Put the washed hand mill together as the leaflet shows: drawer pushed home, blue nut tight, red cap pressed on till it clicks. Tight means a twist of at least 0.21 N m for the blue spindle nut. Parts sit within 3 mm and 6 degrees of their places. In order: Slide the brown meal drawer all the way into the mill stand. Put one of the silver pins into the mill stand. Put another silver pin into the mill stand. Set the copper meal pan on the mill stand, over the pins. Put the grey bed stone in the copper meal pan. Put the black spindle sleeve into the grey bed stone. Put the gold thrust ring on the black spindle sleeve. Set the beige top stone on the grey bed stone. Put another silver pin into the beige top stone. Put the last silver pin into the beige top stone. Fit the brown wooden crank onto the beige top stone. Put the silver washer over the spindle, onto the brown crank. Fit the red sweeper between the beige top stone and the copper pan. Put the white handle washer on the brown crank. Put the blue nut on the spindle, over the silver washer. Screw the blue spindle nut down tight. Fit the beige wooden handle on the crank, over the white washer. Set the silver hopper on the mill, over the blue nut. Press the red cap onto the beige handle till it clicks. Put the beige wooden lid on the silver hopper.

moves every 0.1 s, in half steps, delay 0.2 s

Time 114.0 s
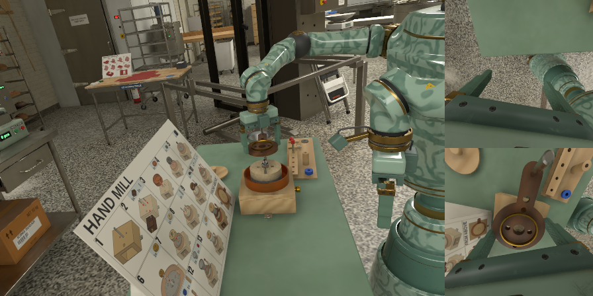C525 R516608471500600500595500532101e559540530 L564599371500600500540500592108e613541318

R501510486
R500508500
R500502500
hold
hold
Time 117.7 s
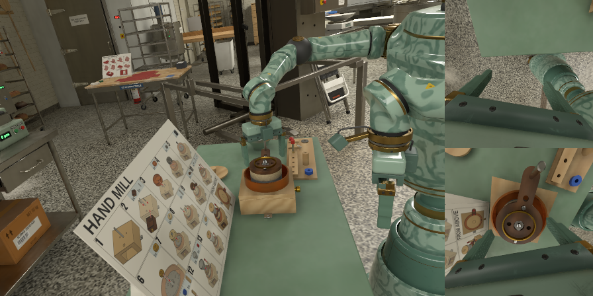C525 R516613463499600501595501532110e557544521 L564599371500600500540500592108e613541318

R524410543500516500460
R537452570500528500470
R548494592500536498500
R554528600500538498500
R554540600500538498500
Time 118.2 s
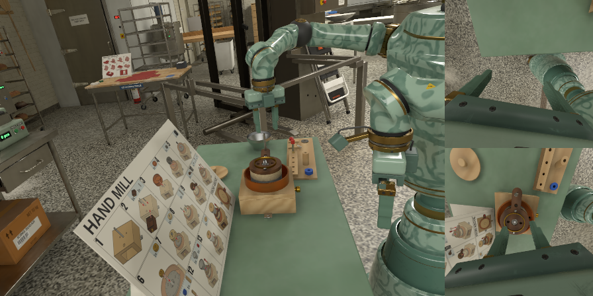C525 R522592474498600500598502518045e561531532 L564599371500600500540500592108e613541318

R554546598500536498500
R554546598500536498500
R554546598500538498500
R554544598500538498500
R554544596500536498500
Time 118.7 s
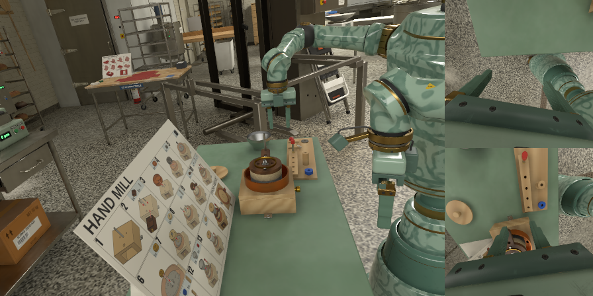C525 R535603499499600500599501485045e572537558 L564599371500600500540500592108e613541318

R554544596502536498500
R552542596502536500500
R552544596500536500500
R552544596500538500500
R554544596500536498500
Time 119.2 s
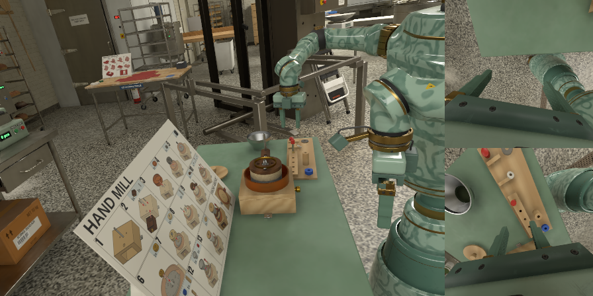C525 R549614525499600500588501453045e591544578 L564599371500600500540500592108e613541318

R552542596500536498500
R552542594500536500500
R550548592502536500500
R548554586502532500500
R535560563500524500500
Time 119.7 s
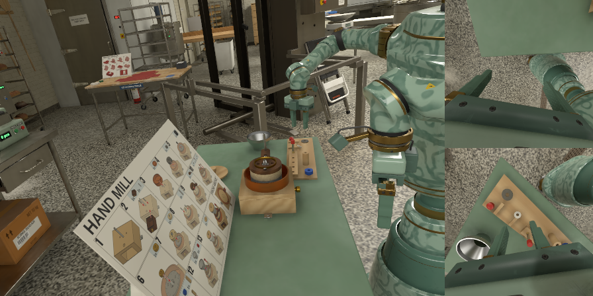C525 R562626550499600499568500427045e617549590 L564599371500600500540500592108e613541318

R520560537500514500500
R509546516
R502528504
R500512500
R500504500
